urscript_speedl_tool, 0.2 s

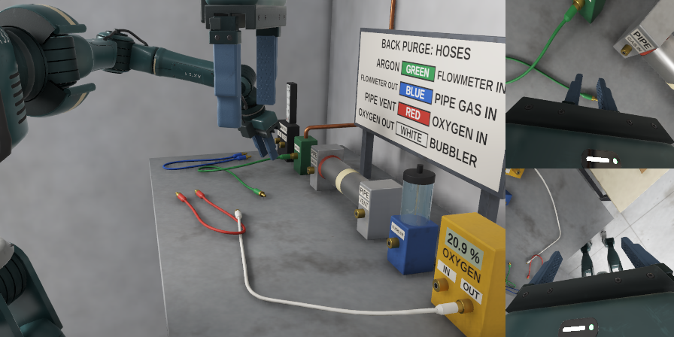R -3 87 485, 0 100 0, -30 0 -95, 110. L 38 341 1180, 31 91 27, 67 -1 -74, 28. Base. Camera 1288, 0 31 95, 100 0 0

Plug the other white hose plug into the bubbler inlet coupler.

speedl(in_tool([0.000, 0.000, 0.000, 0.00, 0.00, 0.00]), a=5) # right
rq_move(0) # right
speedl(in_tool([-0.188, 0.127, -0.074, 0.39, 0.01, -0.80]), a=5) # left
rq_move(191) # left
set_base([0.000, 0.000, 0.00])
